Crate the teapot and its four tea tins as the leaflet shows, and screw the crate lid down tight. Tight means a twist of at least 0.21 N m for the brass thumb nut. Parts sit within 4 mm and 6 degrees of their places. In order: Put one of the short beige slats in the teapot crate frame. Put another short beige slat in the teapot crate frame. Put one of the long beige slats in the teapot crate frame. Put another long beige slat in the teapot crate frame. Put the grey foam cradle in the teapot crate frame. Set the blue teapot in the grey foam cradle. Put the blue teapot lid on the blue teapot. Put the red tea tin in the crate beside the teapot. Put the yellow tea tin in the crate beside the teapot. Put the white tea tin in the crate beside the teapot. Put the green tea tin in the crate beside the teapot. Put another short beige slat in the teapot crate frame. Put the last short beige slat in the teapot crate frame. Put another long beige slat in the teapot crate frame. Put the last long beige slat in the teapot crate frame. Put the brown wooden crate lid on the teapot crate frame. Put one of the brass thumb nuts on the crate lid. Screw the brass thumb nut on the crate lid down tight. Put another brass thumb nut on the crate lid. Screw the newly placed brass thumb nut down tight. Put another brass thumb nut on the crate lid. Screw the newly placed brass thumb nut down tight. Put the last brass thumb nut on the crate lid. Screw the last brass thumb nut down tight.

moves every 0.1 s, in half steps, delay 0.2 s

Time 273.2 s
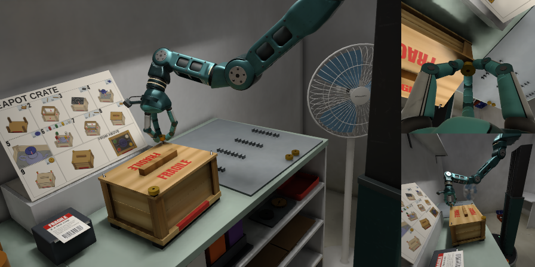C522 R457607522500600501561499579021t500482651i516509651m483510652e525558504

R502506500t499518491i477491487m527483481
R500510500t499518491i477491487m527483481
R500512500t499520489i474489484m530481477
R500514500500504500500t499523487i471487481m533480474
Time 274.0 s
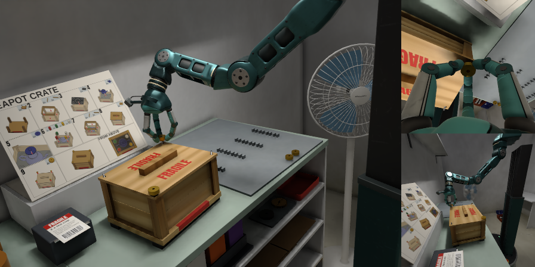C522 R457607522500600501577500564021t500482651i516509651m483510651e527561503

R502514500500584500500t499525486i468486479m534479473
R502514499500578500500t499525486i468486479m534479473
R500514498500550500500t499525486i468486479m534479473
R500514498500520498500t499525485i468486479m534479472
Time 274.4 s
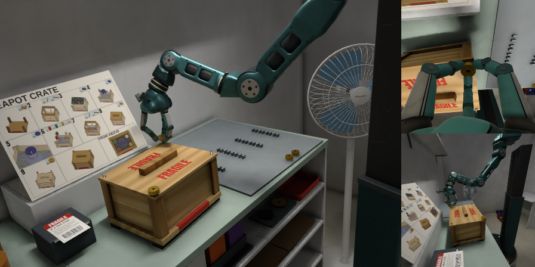C522 R457607523499600500600501506020t500482651i516509651m483510651e532567497

Rt499525485i468486479m534479472
Rt499525485i468486479m534479472
R500512500t499525485i468486479m534479472
R500498500t499525485i468486479m534479472
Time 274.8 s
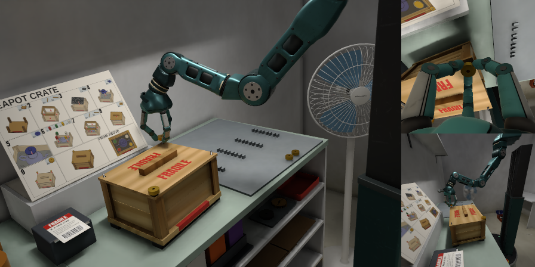C522 R457607523500600500600500502020t500482651i516509651m483510651e532567496

R500486502500498498500t499525485i469486479m534479472
R498480501500486500500t499525485i469486479m534479472
R498482501500474502500t499520489i474490485m529482479
R502488500500466500500t499517492i478492489m526483483
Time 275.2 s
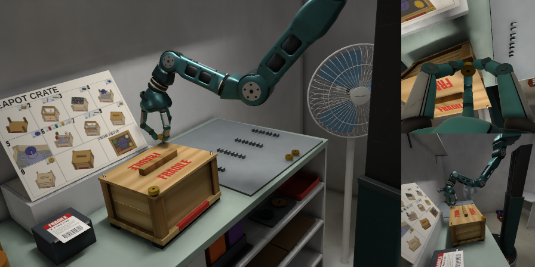C522 R457605523500600500600499506021t500482651i516509651m483510651e532567497

R502488500500462500500t499517492i478492489m526483482
R500488500500462500500t499517491i477492488m528482480
R498490500498462500500t499518491i477492488m528482480
R500490500498462500500t499518491i477492488m528482480
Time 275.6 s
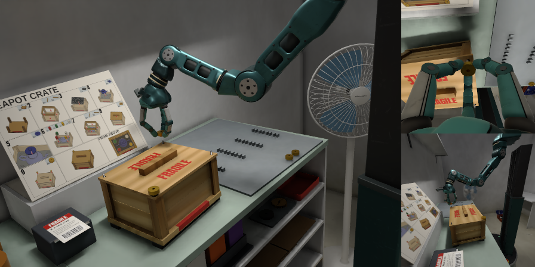C522 R457602523500600501594500535021t500482651i516509652m483510652e530564500

R500488502500462500500t499518491i477492488m528482480
R502490500500462500500t499518491i477492488m528482480
R500488500498462500500t499518491i477492488m528482480
R500490498498462500500t499518491i477492488m528482480
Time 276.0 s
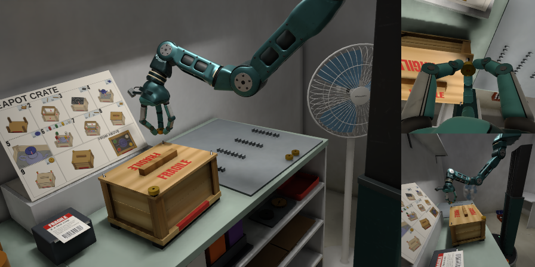C522 R457601523500600501582500557021t500482651i516509652m483510652e527561503

R500488500500464500500t499518491i477492488m528482480
R500492500500470500500t499518491i477492488m528482480
R500494502500478500500t499518491i477493488m528482480
R502496500498488500500t499518491i477493488m528482480
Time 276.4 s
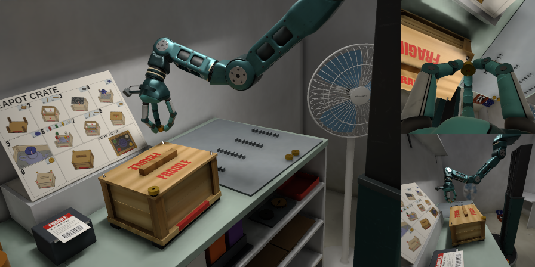C522 R457598523500600500563500578021t500482651i516509652m483510652e524557505

Rt499518491i477493488m528482480
R500500500t499518491i477493488m528482479
Rt499518491i477493488m528482479
R500504500t499518491i477493488m528482479
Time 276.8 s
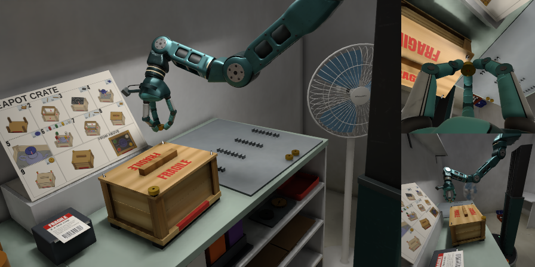C522 R457598523500600499560500580021t500482651i516509652m483510652e524556506

R501522496502500500500t499518491i477493488m528482480
R501542494503500503500t499518491i477493488m528482480
R501542494t499518491i477493488m528482479
R500528498t499518491i477493488m528482479
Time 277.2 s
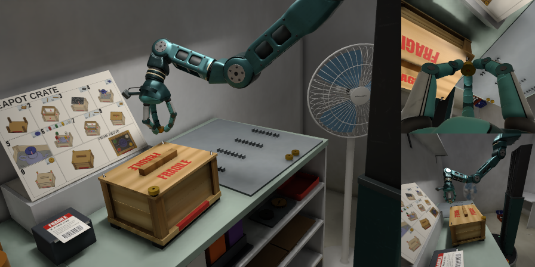C522 R457603522499600501561500580021t500482651i516509652m483510652e525557505

R498516500t499518491i478493488m528482479
R498510501t499518491i478493488m528482479
R498504500t499518491i478493488m528481479
Rt499519490i476492487m529481478
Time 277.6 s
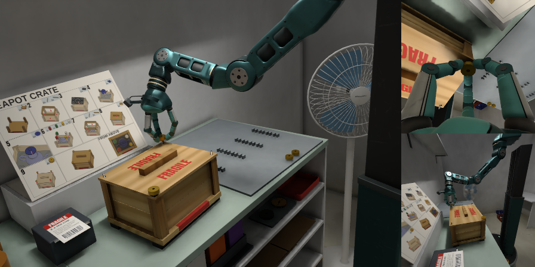C522 R457607522499600501560500580021t500482651i516509652m483510651e525558504

R500502498t499522488i473490484m532479474
R500502498t499523487i471489483m534478473
R502502499t499524486i470488481m535478471
Rt499525484i468487479m535478470
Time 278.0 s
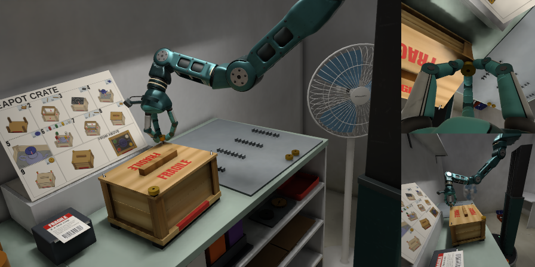C522 R457607522499600501561500580021t500482651i516509652m483510651e526558504

R504502501t499525485i468487479m534478472
R501502502t499525485i469487479m534478472
R499500504t499525485i469487479m534478472
Rt499525485i469488479m534478472
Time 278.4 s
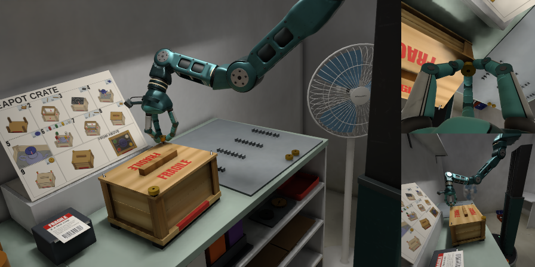C522 R457607522499600501560500580021t500482651i516509651m483510651e526559504

R498500501t499525485i469488479m534478472
R496500501t499525486i469488480m534478473
R498504500t499525485i469488480m534478472
R500506500t499524485i469488480m534478472
